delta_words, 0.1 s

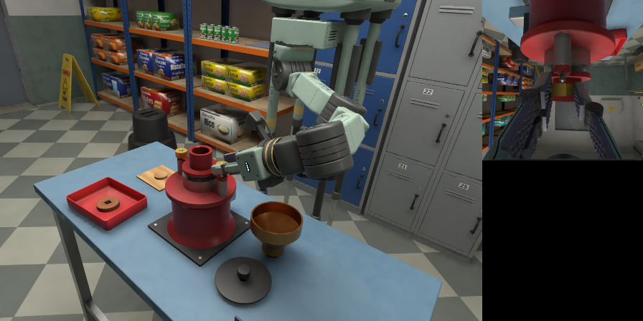R -17 306 546, -59 50 64, -74 0 -68, 26. Camera 512, 2 47 88, 100 -5 0

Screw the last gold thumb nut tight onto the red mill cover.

R right 2 up 24 cw 1 close 26
